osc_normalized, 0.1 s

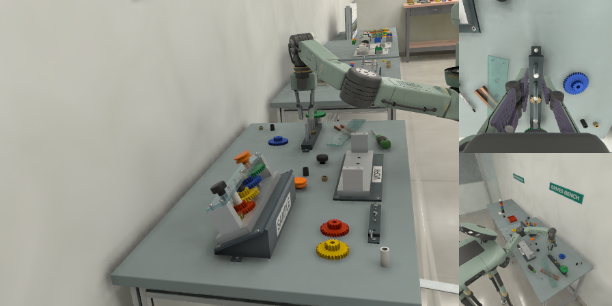R 680 -238 128, 0 0 -100, 96 -27 0, 22. Base. Camera 855 1407 568, 6 -95 -32, -99 -3 -11

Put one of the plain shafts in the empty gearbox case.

[0.000, 0.000, 0.000, 0.000, 0.000, 0.000, 0.63, 0.000, 0.000, 0.000]
